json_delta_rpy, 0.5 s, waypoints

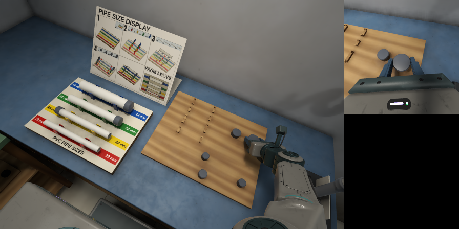R 667 -371 848, 66 24 -71, 35 -94 1, 47. Base. Camera 209 -158 1493, 53 17 -83, 43 -90 9

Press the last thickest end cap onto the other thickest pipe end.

{"arm": {"position": {"x": -24.6, "y": 93.3, "z": 34.1}, "rotation": {"roll": -7.9, "pitch": 8.8, "yaw": 7.4}, "grip": 0.34}}
